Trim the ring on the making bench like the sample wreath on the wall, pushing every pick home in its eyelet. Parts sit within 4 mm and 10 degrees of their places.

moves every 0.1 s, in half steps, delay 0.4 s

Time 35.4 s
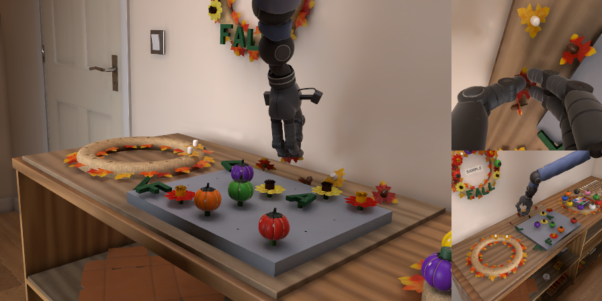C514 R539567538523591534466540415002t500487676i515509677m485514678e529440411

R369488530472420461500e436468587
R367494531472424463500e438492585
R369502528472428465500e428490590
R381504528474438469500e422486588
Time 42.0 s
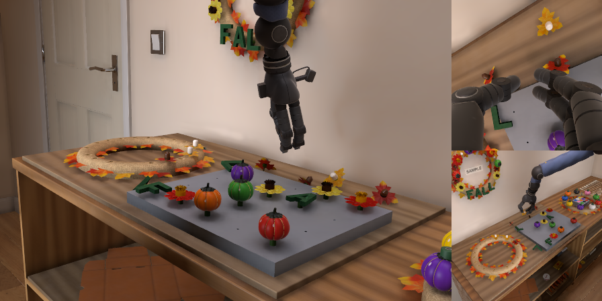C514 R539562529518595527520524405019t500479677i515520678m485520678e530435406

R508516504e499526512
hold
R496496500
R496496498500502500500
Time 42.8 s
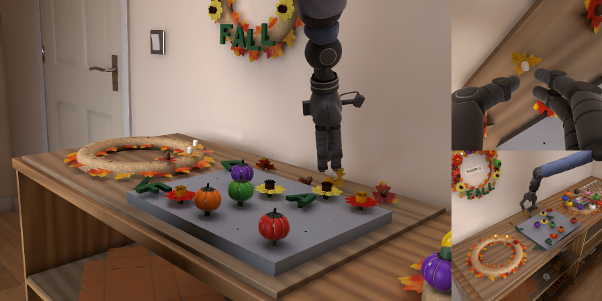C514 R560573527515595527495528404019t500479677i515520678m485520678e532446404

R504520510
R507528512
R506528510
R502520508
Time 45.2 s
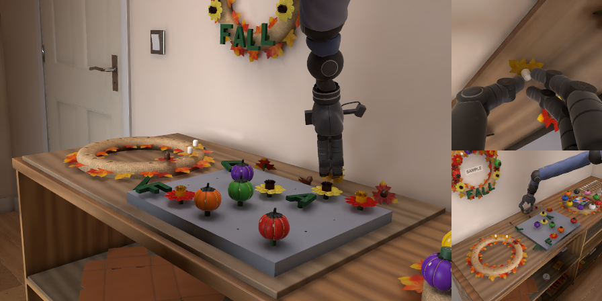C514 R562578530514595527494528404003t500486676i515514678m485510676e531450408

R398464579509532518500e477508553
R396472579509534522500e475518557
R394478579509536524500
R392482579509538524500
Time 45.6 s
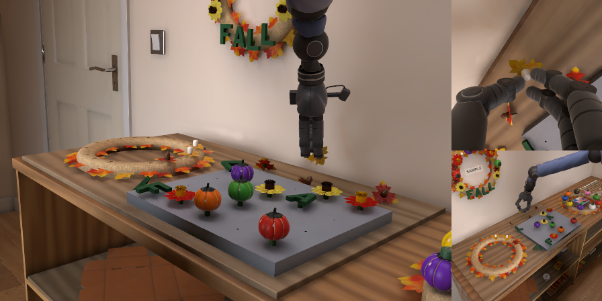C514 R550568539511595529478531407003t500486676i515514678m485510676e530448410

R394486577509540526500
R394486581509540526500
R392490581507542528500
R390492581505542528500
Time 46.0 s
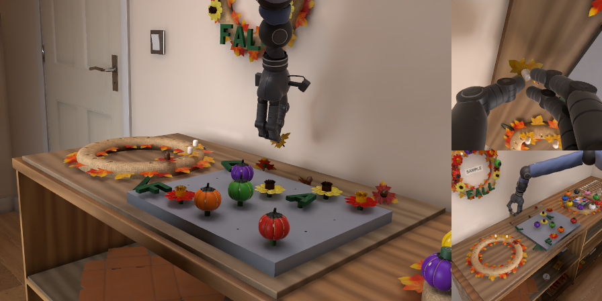C514 R528562556504594533450530419003t500486676i515514677m485510676e525449421

R394494579505540528500e455540562
R394496579505538528500e451538564
R392498579505538528500e447544567
R392500579503538528500e441542567
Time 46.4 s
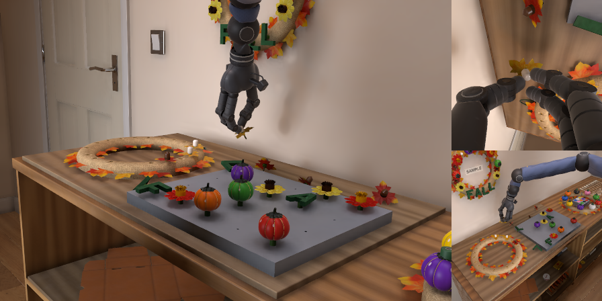C514 R505560573496593537423521440003t500487676i515514677m485510676e518457433

R392502579503536526500i500496499
R396502579503532524500
R399508573501528520500
R411510564501522518500
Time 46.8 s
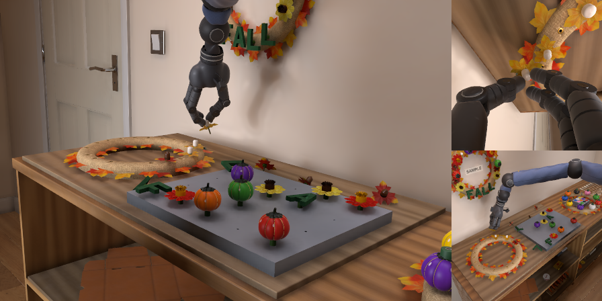C514 R483560591489591541406504466003t500487676i515514677m485510676e508465447

R427512554503516514500
R450514537502512508500
R467518522500508506500
R483510511
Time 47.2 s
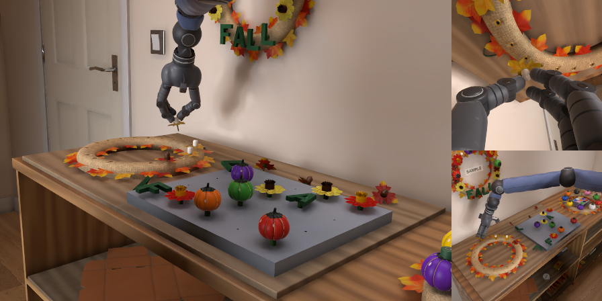C514 R461561607483588544402487488002t500487676i515513678m485510676e494473461

hold
hold
hold
R504500494492512506500
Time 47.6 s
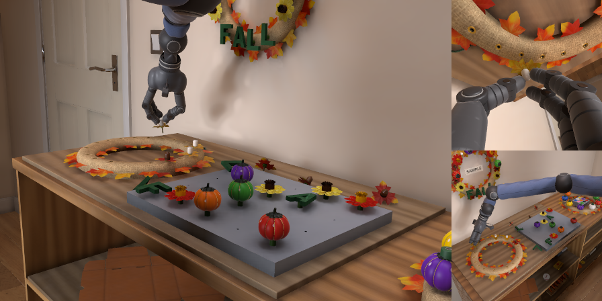C514 R451565615481587545402480496002t500487676i515513678m485510676e484478468

R507502488483522515500
R505500488483520515500
R504500492489512511500
R502500496494506504500
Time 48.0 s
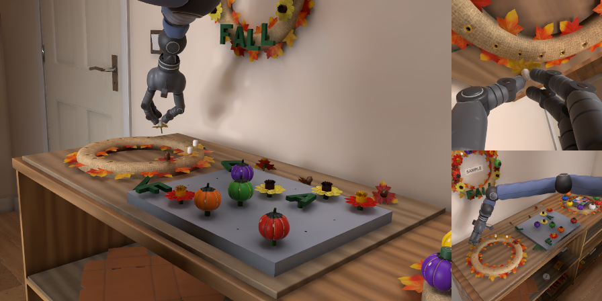C514 R451565615481587545402480497002t500487676i515513678m485510676e484478468

R496504502
R494506506
R494508506
R498510504
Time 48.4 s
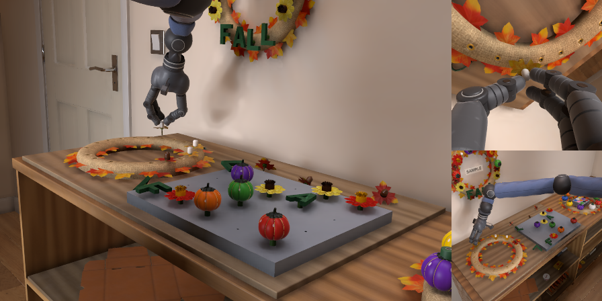C514 R453566613477589539405471512002t500487676i515513678m485510676e480478471

R498510500
R498506498
hold
hold
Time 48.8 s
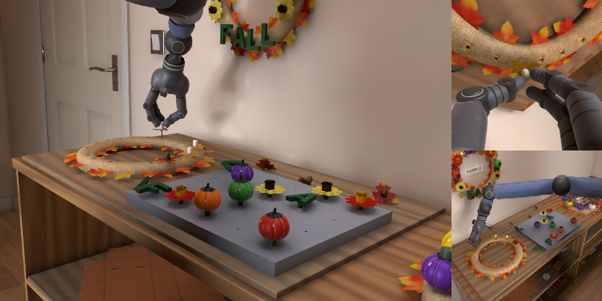C514 R453568614477590538405471512002t500487676i515513678m485510676e478479473

hold
hold
hold
R496498498t500502500
hold
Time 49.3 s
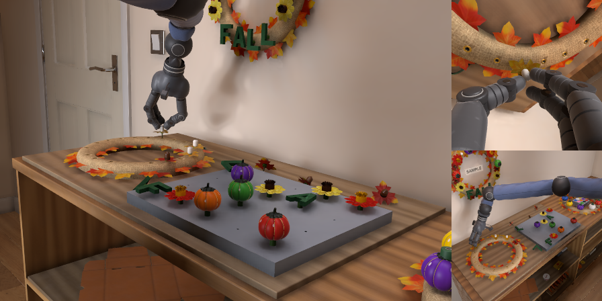C514 R453569614478589539405471512002t500487676i515513678m485510676e477480473

Ri500496498
hold
Rm500499500
R498500498i500496499
R498508496502500504500
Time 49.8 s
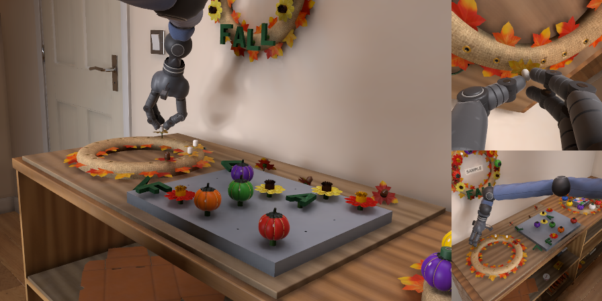C514 R453569614478590539405471512002t500487676i515513678m485510676e477480473

R500516496504500506500
R500520496
R498520500i500497499m500501501
R496516502t500501500i500498499
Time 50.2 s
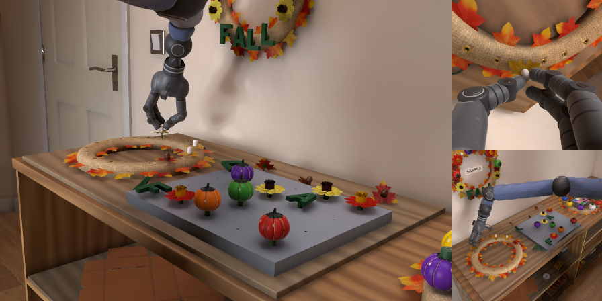C514 R453569614478589539405471512001t500487676i515513677m485509676e477480473

R494516500
R494516500m500501500
Rt500499501
hold
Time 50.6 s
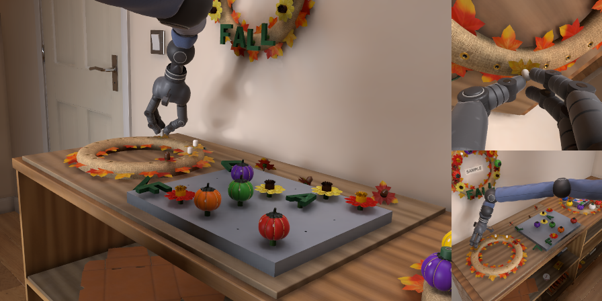C514 R453573614475588540406468511001t500487676i515513677m485509677e479483471

Rt500501500m500499500
Ri500497500
R494508498t500501500i500499500m500499500
R494502496t500499500i500501500m500501500
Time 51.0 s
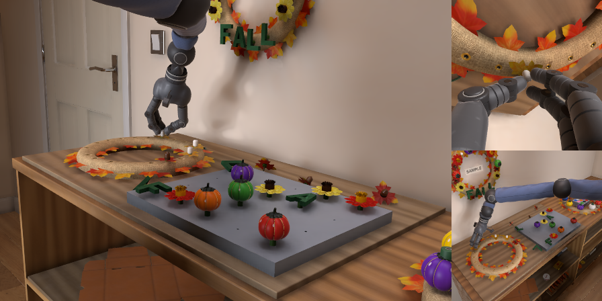C514 R453574614475588541406469511001t500489675i515514677m485510677e478483471

R494500496t500498500i500502500m500503500
R494498496t500496500i500503500m500505500
Rt500495500i500504500m500506500
R494494496t500492501i500504500m500507500
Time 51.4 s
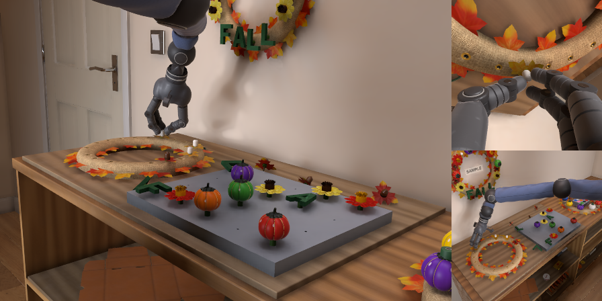C514 R453574614475588540406468511001t500488675i515515678m485510677e478483472

R496482496t500491502i500502500m500506501
R500470496t500492502
R511462487500498498500t500498501
R525460471500496494500
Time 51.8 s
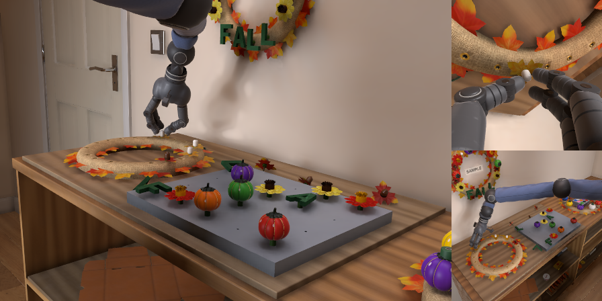C514 R453573614475588540406468511009t500485675i515518678m485515677e479483471

R551464447500494492500t500502500e556476459
R574470426502492490500e579476440
R590476414499490486500e581480430
R596478407499488484500e579480428
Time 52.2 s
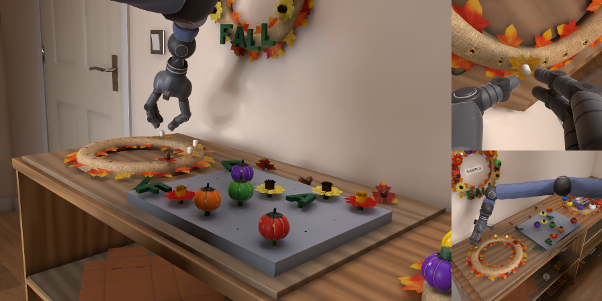C514 R455567612476588540405470510020t500477677i515520678m485519678e481481470

R596484407499484482500
R597488405497484480500
R596490407497484480500
R598488407497484480500
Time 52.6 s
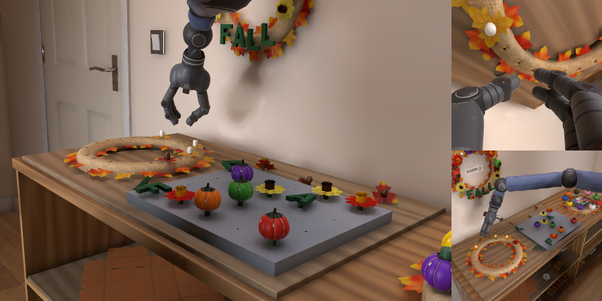C514 R472562596482590540402479504018t500479677i515520678m485520678e498476456

R599492405497484478500
R598494407495482478500e546470426
R598496407495482478500
R598496407495482478500
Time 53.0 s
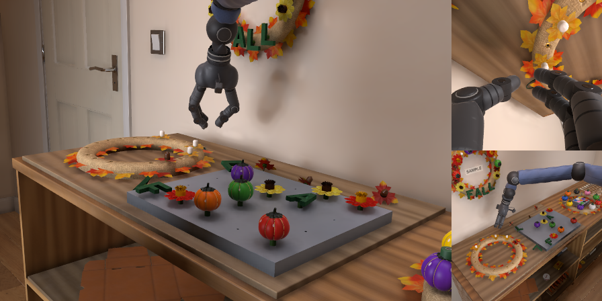C514 R493559576491592538400493493018t500479677i515520678m485520678e514471438

R597498405493482478500
R600498407493482478500
R598502409493484478500e528480427
R598502409493484478500e526478427
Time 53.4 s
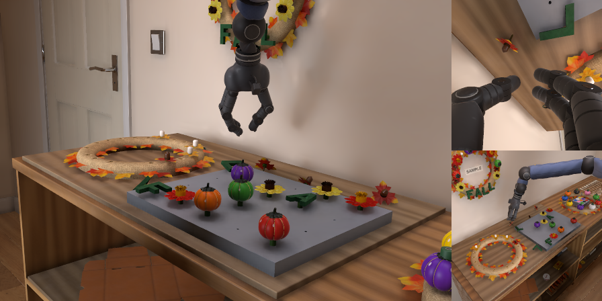C514 R515559556501593536402509480018t500479677i515520678m485520678e525465420

R600502407493484478500
R598506409493484480500
R602506409493484480500
R598508411493486482500
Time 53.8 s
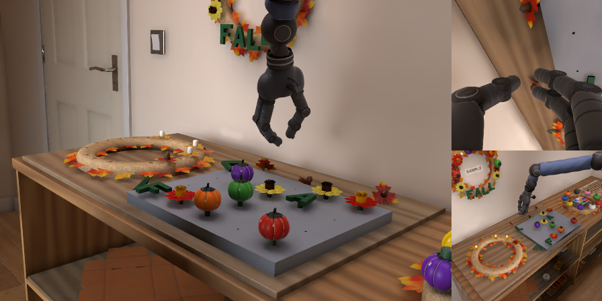C514 R538560536512594533409523467018t500479677i515520678m485520678e533461403

R598512413493488482500e513496435
R596516417493488484500
R585518430493490486500
R569524445494494490500
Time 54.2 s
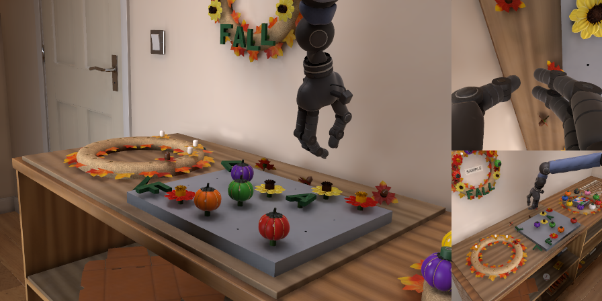C514 R560562516521593531418534455018t500479677i515520678m485520678e538458386

R550522467498496492500
R533522482498496494500
R516512491
hold
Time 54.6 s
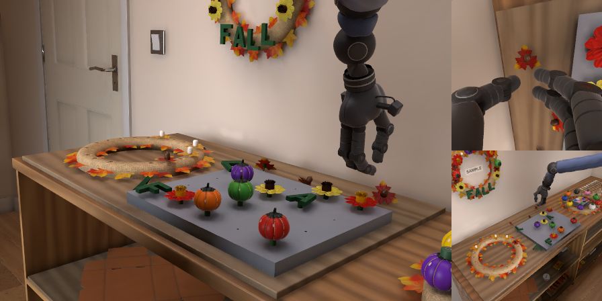C514 R580566500528592529426540446018t500479677i515520678m485520678e540458372

hold
hold
hold
hold
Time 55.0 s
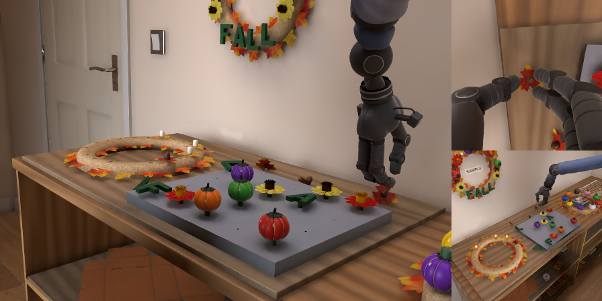C514 R587570497530591528428541444018t500479677i515520678m485520678e540460370

R496496502
hold
hold
R498496500
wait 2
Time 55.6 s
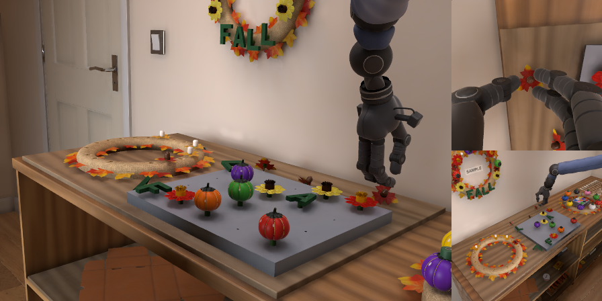C514 R587570497531591528428541444018t500479677i515520678m485520678e540460370

R494502498500498500500
R492508498498494500500
R494518502498492500500
R498528506
R504534508500498500500e497520522
R506530510e497516522
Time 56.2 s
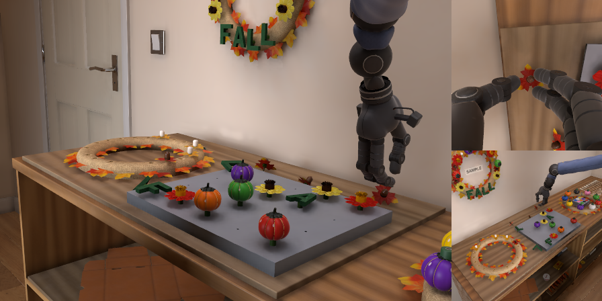C514 R586570497530591528428541444018t500479677i515520678m485520678e540460370

R504520510
R502512506
R500504502
hold
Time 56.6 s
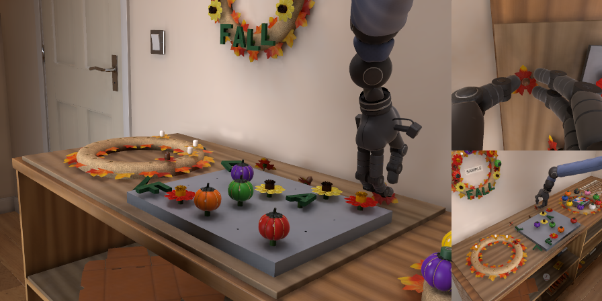C514 R587577498529591528430540441018t500479677i515520678m485520678e540463372

hold
hold
hold
Rt500504500i500497500m500496500
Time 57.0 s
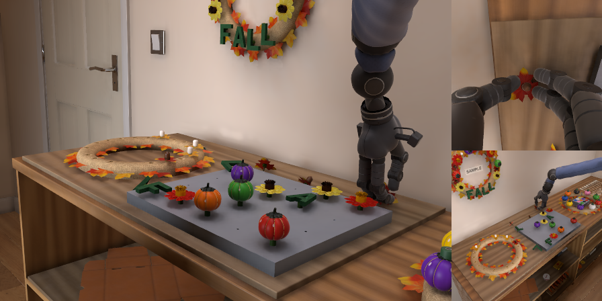C514 R588581499529591529430540441018t500479677i515520678m485520678e540464374

Rt500505500i500496500m500495500
Rt500505500m500495500
Rt500504500i500496500m500496500
Rt500501500i500499500m500499500
Rt500503499i500499500m500498499
Rt500504498i500498499m500496498
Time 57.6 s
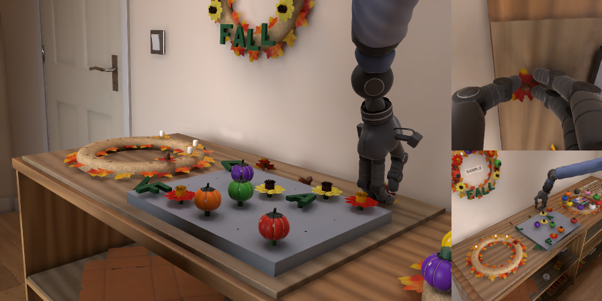C514 R588581499529591529430541441013t500482677i515518678m485517678e540464374

hold
R496494500t500505498i500498499
R496486500t500504499m500496499
R496476500500498500500
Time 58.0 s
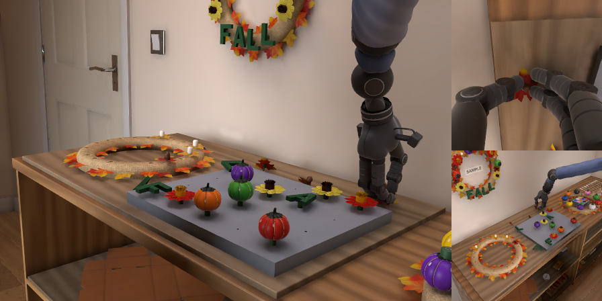C514 R588581499529591529430541441008t500484677i515515678m485515678e540464374

R492460504498494498500
R483444511496490496500i500499500
R461430530494482492500
R438426549492474490500
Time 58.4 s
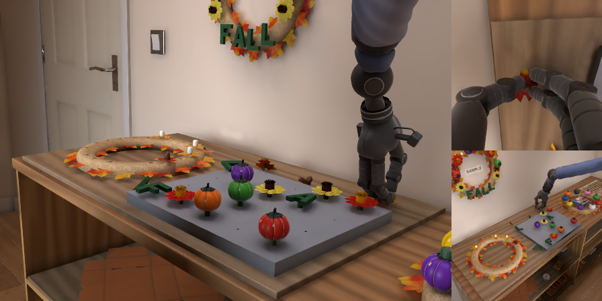C514 R588580499529591529430541441005t500486676i515513677m485514678e540464374

R417432568489466489500e491460557
R406444577487462487500e485458569
R400456581487460485500e482462579
R398462581485456483500e478468583
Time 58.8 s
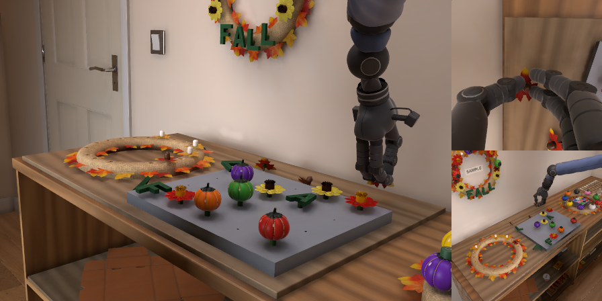C514 R584570502529591529437541434004t500486676i515513677m485514678e540458374

R394468583485452483500
R394476583483452483500
R392478585483452481500
R394482587483450481500e459476598
